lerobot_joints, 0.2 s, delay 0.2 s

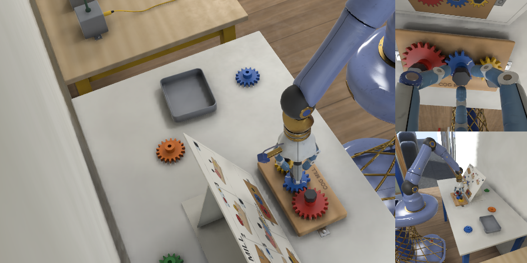R joints -53 38 -24 109 24 37 116, 430 245 76, 1 0 -100, -21 -98 0, 37, tips 0 -27 146, 23 13 146, -23 14 146. Torso joints 537. Base. Camera 671 1060 1300, -2 -63 -78, -98 17 -11
{"j1.pos": -52.8, "j2.pos": 38.0, "j3.pos": -24.3, "j4.pos": 109.2, "j5.pos": 24.4, "j6.pos": 37.5, "j7.pos": 115.9, "grip.pos": 26, "thumb_x.pos": 0.0, "thumb_y.pos": -26.8, "thumb_z.pos": 146.2, "index_x.pos": 22.6, "index_y.pos": 13.2, "index_z.pos": 146.0, "middle_x.pos": -23.3, "middle_y.pos": 13.7, "middle_z.pos": 146.4, "t1.pos": 536.7, "forward.pos": 0.0, "left.pos": 0.0, "turn_left.pos": 0.0}

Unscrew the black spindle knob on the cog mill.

{"j1.pos": -60.1, "j2.pos": 41.1, "j3.pos": -33.8, "j4.pos": 109.0, "j5.pos": 34.2, "j6.pos": 40.0, "j7.pos": 156.2, "grip.pos": 23, "thumb_x.pos": 0.0, "thumb_y.pos": -22.8, "thumb_z.pos": 146.2, "index_x.pos": 19.6, "index_y.pos": 11.2, "index_z.pos": 146.0, "middle_x.pos": -19.3, "middle_y.pos": 11.7, "middle_z.pos": 146.4, "t1.pos": 536.6, "forward.pos": 0.1, "left.pos": -0.1, "turn_left.pos": 0.0}
